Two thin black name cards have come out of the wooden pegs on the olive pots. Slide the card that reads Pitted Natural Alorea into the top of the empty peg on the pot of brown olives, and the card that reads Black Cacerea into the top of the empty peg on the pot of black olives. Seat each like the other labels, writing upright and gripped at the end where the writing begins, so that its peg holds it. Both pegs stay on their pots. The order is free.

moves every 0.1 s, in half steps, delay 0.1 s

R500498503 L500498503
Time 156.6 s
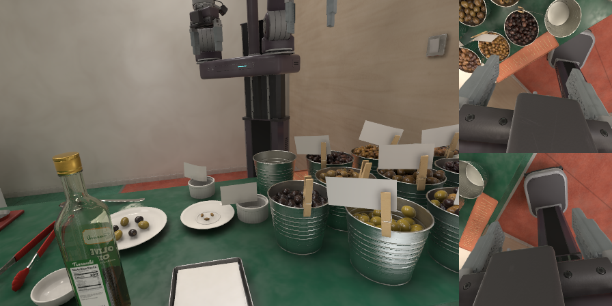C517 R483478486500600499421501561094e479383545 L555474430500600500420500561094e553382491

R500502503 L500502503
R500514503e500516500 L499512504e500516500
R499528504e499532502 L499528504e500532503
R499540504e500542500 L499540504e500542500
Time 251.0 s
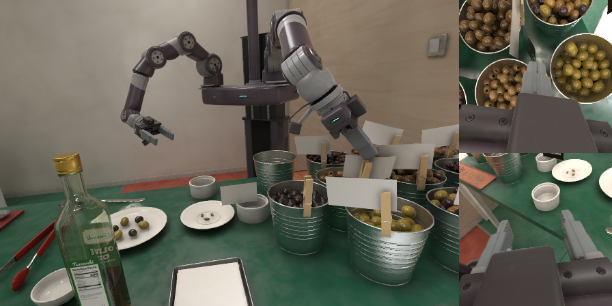C517 R434553485572534440436500423068e421475541 L573544375559579487458517411000e544470445

L502504504
hold
hold
hold
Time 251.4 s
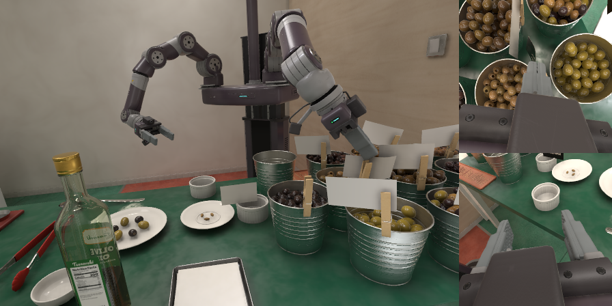C517 R434553485572534440436500423068e421475541 L573544375559579487458517411000e544470445

hold
hold
L502506504
hold
L500508506
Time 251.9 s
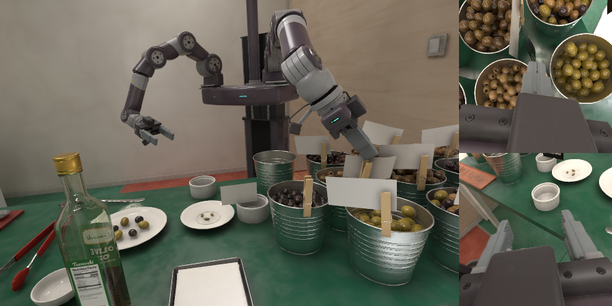C517 R434553485572534440436500423068e421475541 L573544375560579487458517411000e544470445

hold
hold
hold
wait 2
L502506504
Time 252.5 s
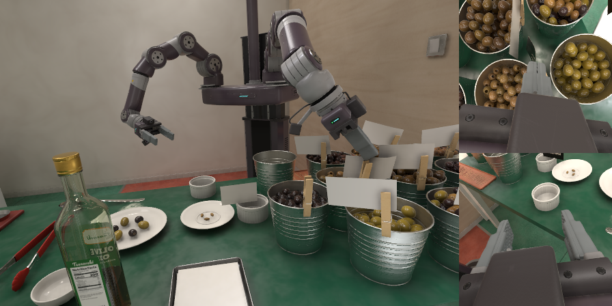C517 R434553485572534440436500423068e421475541 L573544375560579487458517411000e544470445

L502504504
L502502504
hold
L502500504
L502498504
hold
L503496503
L502494501
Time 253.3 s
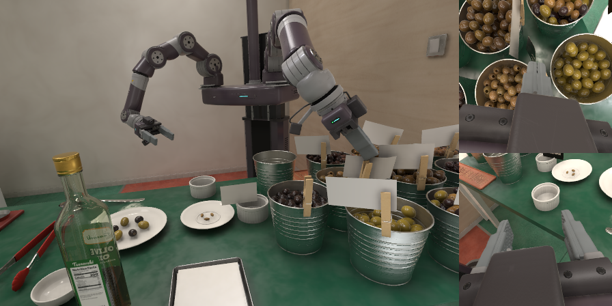C517 R434553485572534440436500423068e421475541 L573544375559579487458517411000e544470445

L502490501
L500482500
L501472498
L501462498
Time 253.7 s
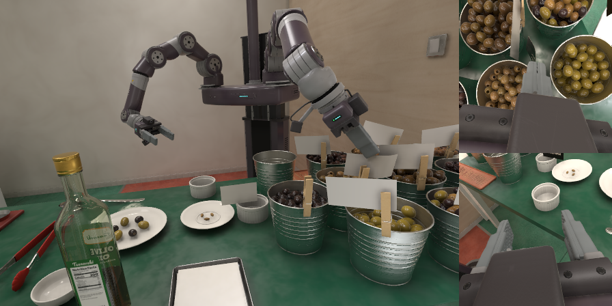C517 R434553485572534440436500423068e421475541 L573543375559579487458517411000e544469446

L503456497
L501454496
L498454496
L483466498500504500500
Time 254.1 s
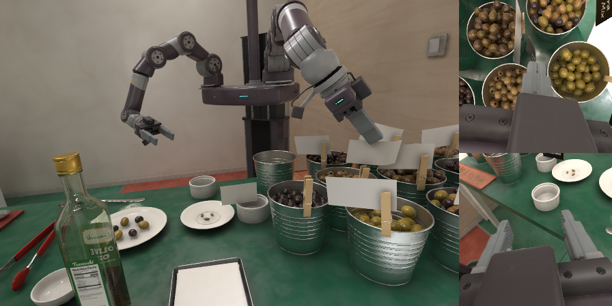C517 R434553485572534440436500423068e421475541 L573534374559580487458517411000e544466446

L465476501500508500500
L454486504500510500500
L449492506500510500500
L463500502
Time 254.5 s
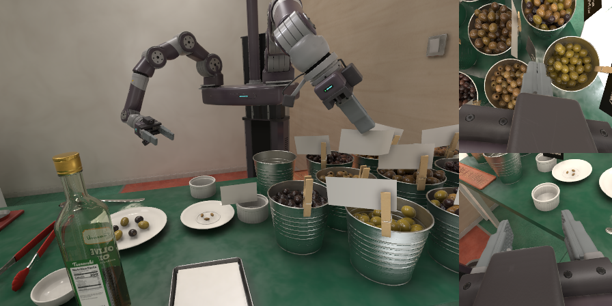C517 R434553485572534440436500423068e421475541 L567529373559580484454517413000e541462448

L480506498502504501500
L491504498
L497500500
hold
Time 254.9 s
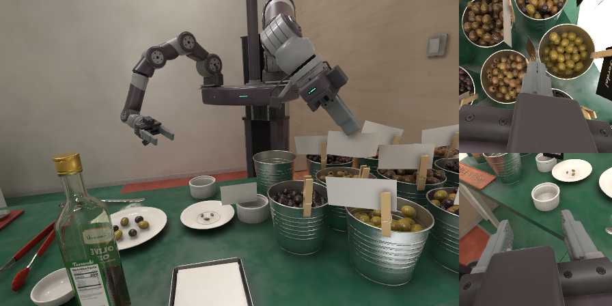C517 R434553485572534440436500423068e421475541 L561530373558580483451518415000e538463448

hold
hold
hold
hold
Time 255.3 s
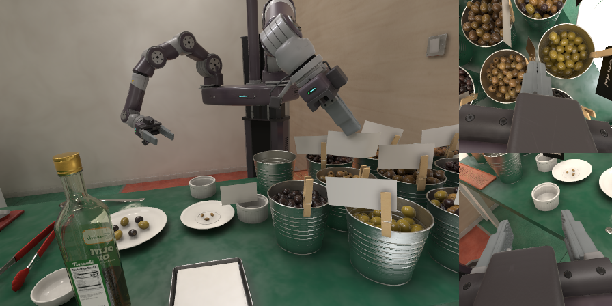C517 R434553485572534440436500423068e421475541 L561530372558580483451517415000e538463448

hold
hold
hold
hold
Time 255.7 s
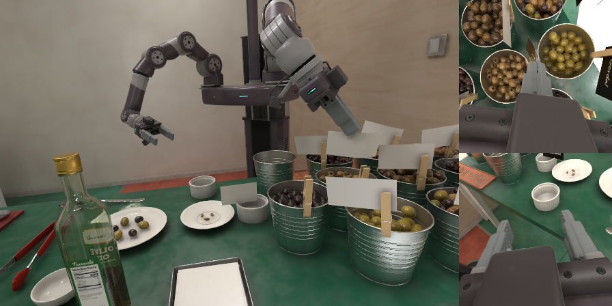C517 R434553485572534440436500423068e421475541 L561530372558580483451517415000e538463448

hold
L499506507497500497500
L496516510
L494520510497502497500
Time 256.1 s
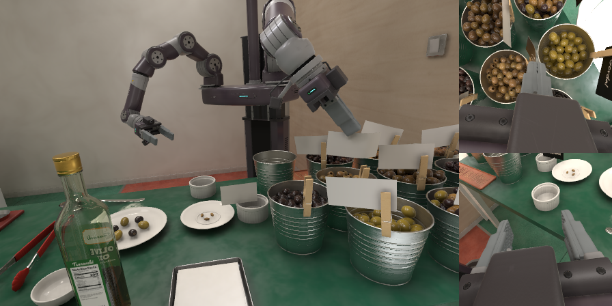C517 R434553485572534440436500423068e421475541 L561530373558579482451517415000e538463448

L496520507497502497500
L499520507
L502520507
L500520506
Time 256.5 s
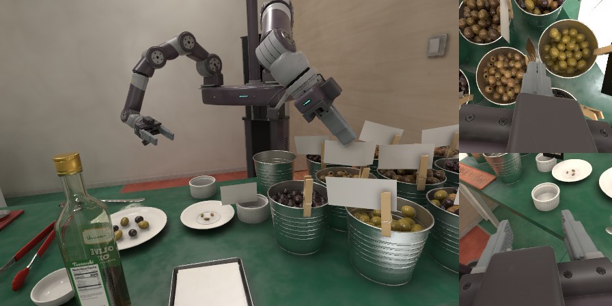C517 R434553485572534440436500423068e421475541 L560535374559578481450517415000e537463448

L500522506
L500520506
L500516506
L500514506
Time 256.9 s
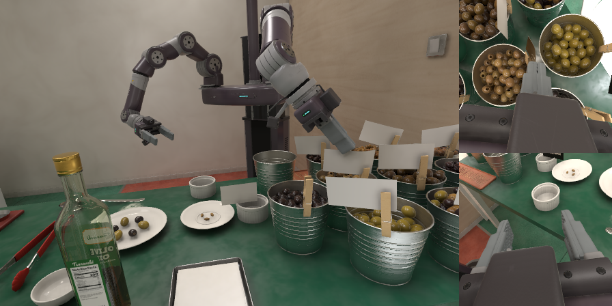C517 R434553485572534440436500423068e421475541 L560540375559578481450517415000e537466447

L500512506
L500510506499502502500
L500510506
L500506503
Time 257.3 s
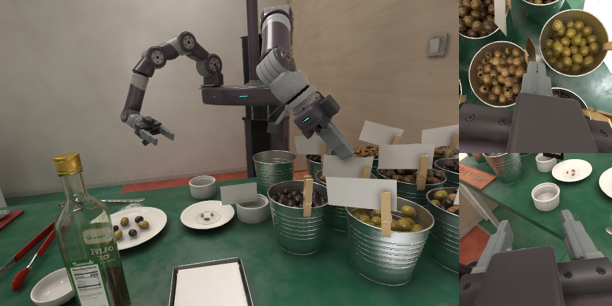C517 R434553485572534440436500423068e421475541 L560544375559578480450516415000e537467447

L500504503
L500504506
L500504506500502500500
hold
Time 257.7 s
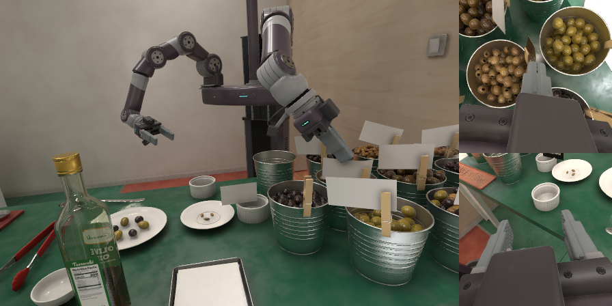C517 R434553485572534440436500423068e421475541 L560545375559578480449516415000e537467447

hold
hold
hold
hold
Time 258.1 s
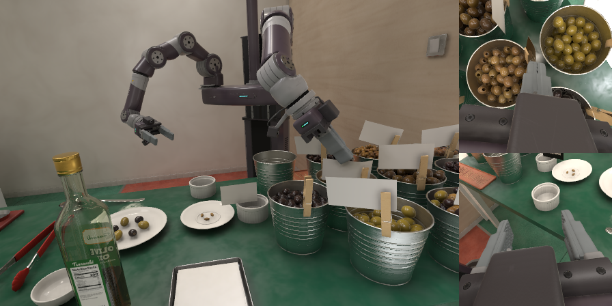C517 R434553485572534440436500423068e421475541 L560546376559578479449516416000e537467447

hold
hold
hold
hold
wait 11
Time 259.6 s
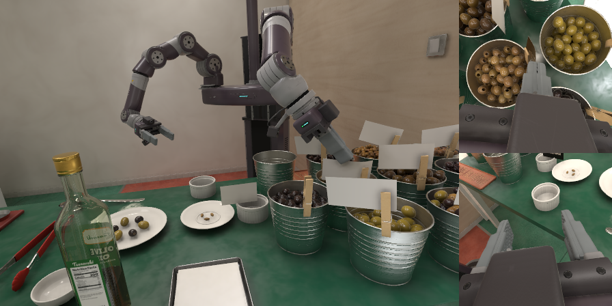C517 R434553485572534440436500423068e421475541 L560546376559578479449516416000e537467447

hold
L500500503
hold
L500500503
L502500504
hold
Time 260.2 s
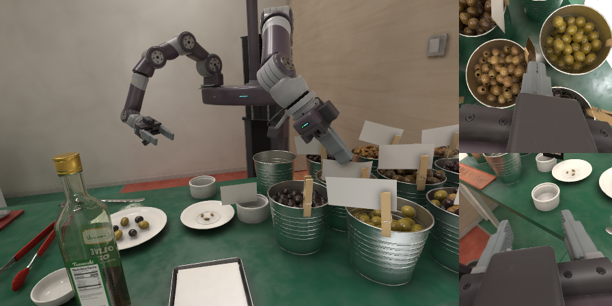C517 R434553485572534440436500423068e421475541 L560546376559578479449516416000e537467447

L500500503
hold
hold
hold
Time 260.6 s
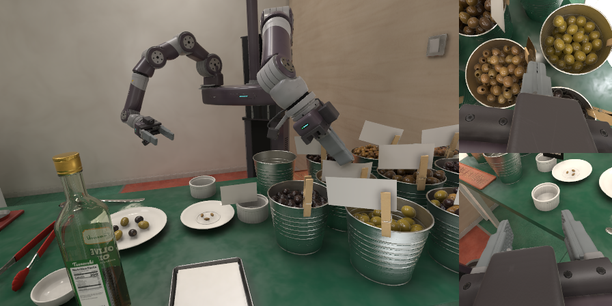C517 R434553485572534440436500423068e421475541 L560547376559578479449516416000e537467447

hold
hold
hold
hold
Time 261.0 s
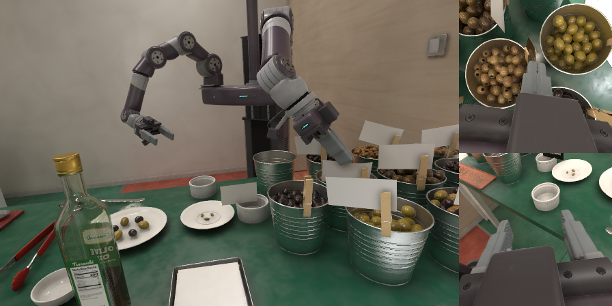C517 R434553485572534440436500423068e421475541 L560547376559578479449516416000e537467447

hold
hold
hold
hold
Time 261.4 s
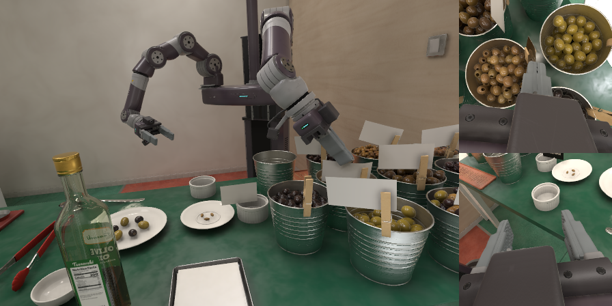C517 R434553485572534440436500423068e421475541 L560547376559578479449516416000e537467447

hold
hold
hold
hold
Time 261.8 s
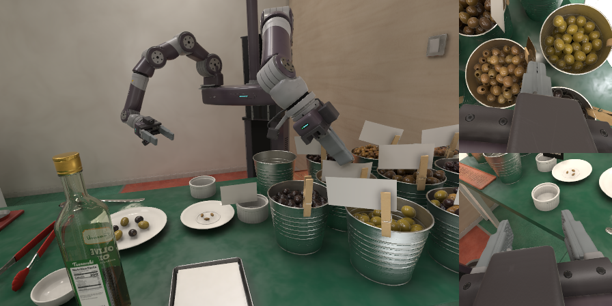C517 R434553485572534440436500423068e421475541 L560547376559578479449516416000e537467447

hold
hold
hold
hold
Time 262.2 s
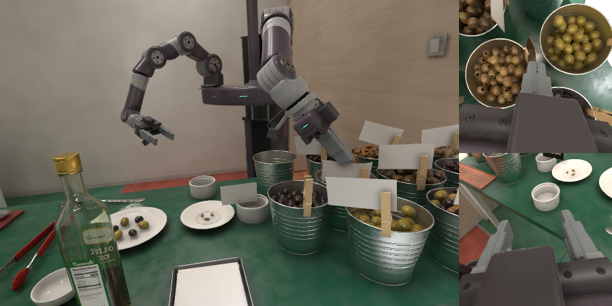C517 R434553485572534440436500423068e421475541 L560547376559578479449516416000e537467447

hold
hold
hold
hold
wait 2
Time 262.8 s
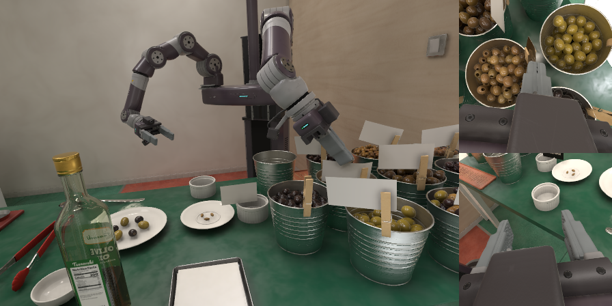C517 R434553485572534440436500423068e421475541 L560547376559578479449516416000e537467447

hold
hold
hold
hold
